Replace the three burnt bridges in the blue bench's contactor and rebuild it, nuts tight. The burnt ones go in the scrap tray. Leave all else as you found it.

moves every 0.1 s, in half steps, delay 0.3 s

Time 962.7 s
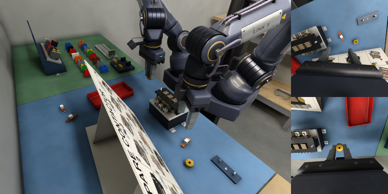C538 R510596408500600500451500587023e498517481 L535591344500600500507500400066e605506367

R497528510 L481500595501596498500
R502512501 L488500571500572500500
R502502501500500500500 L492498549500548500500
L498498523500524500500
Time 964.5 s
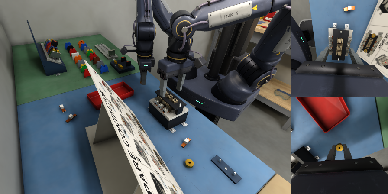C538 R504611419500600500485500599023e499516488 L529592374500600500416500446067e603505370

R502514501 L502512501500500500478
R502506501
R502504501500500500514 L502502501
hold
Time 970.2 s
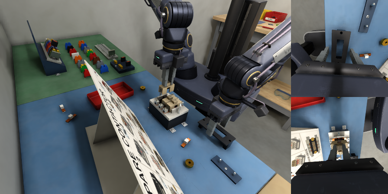C538 R526584379500600500584500554017e508513455 L569612350500600500416500445068e626503371

R487526617500498500500 L397424557500502500500
R486546618 L392450558
R487560614 L396476556
R489566598 L416492545
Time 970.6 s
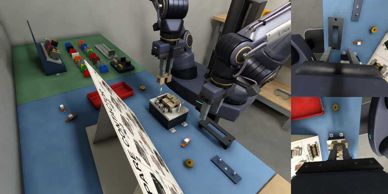C538 R524583394500600500584500554017e510508470 L557597356500600500416500445045e625502373

R493560574 L446498530
R500546542 L475500514
R501530516
R502514501
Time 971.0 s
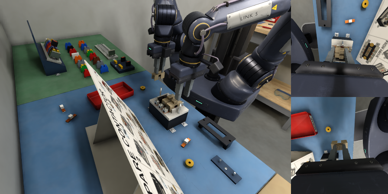C538 R521595417500600499584501555017e518504489 L536590367501600500416501446031e609504370

hold
R502498501
hold
R502500501 L502500501
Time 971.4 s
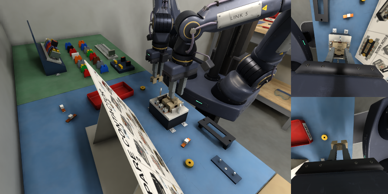C538 R520603423500600500584500555017e519504490 L532590368500600500416501446031e606505369

R502514501e480508490 L502512501
R502530501e471512482 L502524501
R500538500500500500500 L503526500
R502536501 L503524500
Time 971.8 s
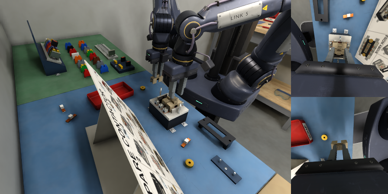C538 R520603423500600500584500555017e519504490 L532590368500600500416500446031e606505369

R502524501 L502518501499500502500
R502514501 L502512501499500502482
R502508501 L502506501
R502504501500500500514
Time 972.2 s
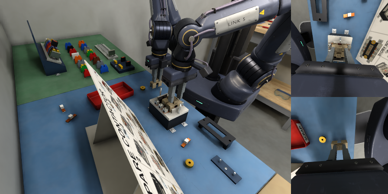C538 R520610423500600500584500555017e513506486 L532595368500600500416500446031e604506368

hold
hold
hold
hold
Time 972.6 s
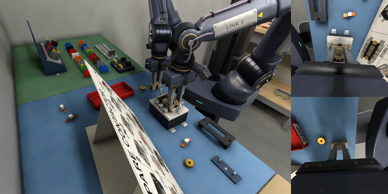C538 R520613423500600500584500554017e511507485 L532597368500600500416500446024e604506368

L502500501500500500495
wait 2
L502486501
R502496501 L502470501
R502484501 L502448501
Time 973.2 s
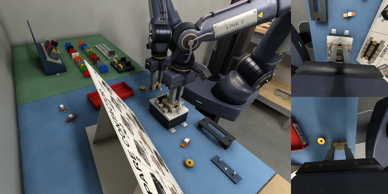C538 R520613423500600500584500554031e511507485 L532597368500600500416500446017e604506368

R502468497 L503434502
R505444479 L504438498
R510426455 L509458491
R515422425 L525484466
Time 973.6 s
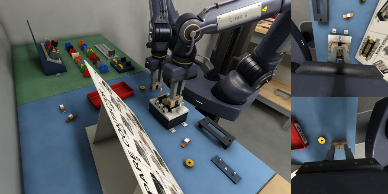C538 R520610423500600500584500555031e512506486 L532589368500600500416500446017e606505369

R520426396 L541502440
R524448382 L555526417
R524474382 L561540408
R524490382 L566550405
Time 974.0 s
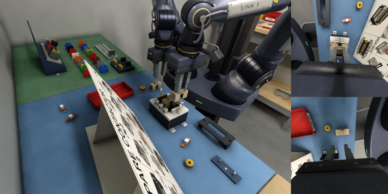C538 R522595410500600500584500555031e514505484 L536582363500600500416500446017e611504370

R521498389 L564552408
R518500414 L556554422
R511500447 L540550445
R506498475 L521540471
